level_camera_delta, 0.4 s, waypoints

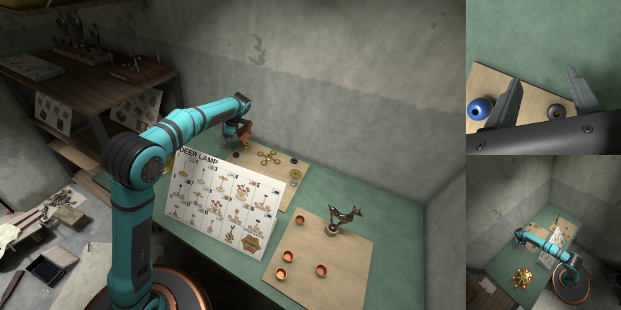R -38 699 859, -35 94 -1, -4 0 100, 53. Camera 805, 2 67 74, 100 -2 0

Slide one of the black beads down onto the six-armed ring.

R576549505499484509500
